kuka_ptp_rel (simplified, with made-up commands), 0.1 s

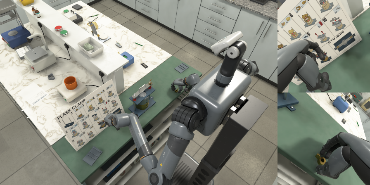R joints -8 61 -48 116 -7 -43 69, 411 -242 916, 1 -1 -100, 100 9 1, 30, tips 17 24 124, 26 70 125, 6 70 125, -13 40 67. L joints -21 46 -6 126 24 -59 29, 451 350 1034, 1 0 -100, -100 -2 -1, 19, tips 17 -21 108, 26 -71 109, 6 -44 75, -13 -40 67. Torso joints 867. Base. Camera -144 700 2180, 46 -44 -78, -69 -72 0

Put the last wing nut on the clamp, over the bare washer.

R: PTP_REL {A1 0.07, A2 0.00, A3 -0.02, A4 -0.06, A5 0.10, A6 0.03, A7 -0.03}
R: GRIP(30.1)
L: PTP_REL {A1 0.11, A2 0.00, A3 -0.07, A4 -0.05, A5 -0.02, A6 -0.06, A7 0.03}
